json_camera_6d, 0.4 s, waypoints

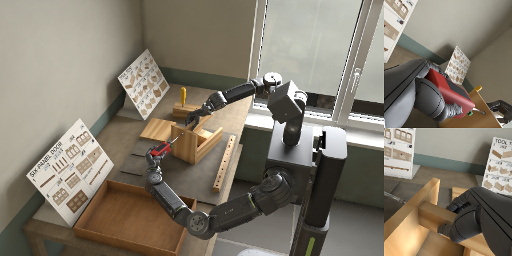R -9 1 1943, -29 94 16, -84 -33 44, 11, tips 12 27 104, 17 51 105, 3 51 105, -11 51 102, -24 50 92. L -146 104 1771, 55 -49 68, 83 33 -44, 35, tips 12 -15 104, 18 -63 105, 2 -62 105, -12 -62 102, -23 -59 92. Base. Camera 2134, 2 -81 -58
{"right": {"position": [-0.009, 0.001, 1.943], "rotation": [-0.466, 0.013, -0.885, -0.837, -0.329, 0.436], "gripper": 0.011, "thumb": [0.012, 0.027, 0.104], "index": [0.017, 0.051, 0.105], "middle": [0.003, 0.051, 0.105], "ring": [-0.011, 0.051, 0.102], "little": [-0.024, 0.050, 0.092]}, "left": {"position": [-0.146, 0.104, 1.771], "rotation": [0.009, -0.808, -0.589, 0.833, 0.332, -0.442], "gripper": 0.035, "thumb": [0.012, -0.015, 0.104], "index": [0.018, -0.063, 0.105], "middle": [0.002, -0.062, 0.105], "ring": [-0.012, -0.062, 0.102], "little": [-0.023, -0.059, 0.092]}, "base": [0.000, 0.000, 0.000]}

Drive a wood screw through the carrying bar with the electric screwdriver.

{"right": {"position": [-0.009, 0.002, 1.942], "rotation": [-0.467, 0.011, -0.884, -0.836, -0.331, 0.438], "gripper": 0.001, "thumb": [0.018, 0.070, 0.076], "index": [0.016, 0.027, 0.093], "middle": [0.004, 0.038, 0.099], "ring": [-0.010, 0.042, 0.098], "little": [-0.023, 0.048, 0.091]}, "left": {"position": [-0.140, 0.099, 1.776], "rotation": [0.008, -0.807, -0.591, 0.831, 0.334, -0.445], "gripper": 0.020, "thumb": [0.017, -0.061, 0.081], "index": [0.017, -0.039, 0.097], "middle": [0.004, -0.042, 0.097], "ring": [-0.011, -0.054, 0.100], "little": [-0.023, -0.059, 0.092]}, "base": [0.000, 0.000, 0.000]}
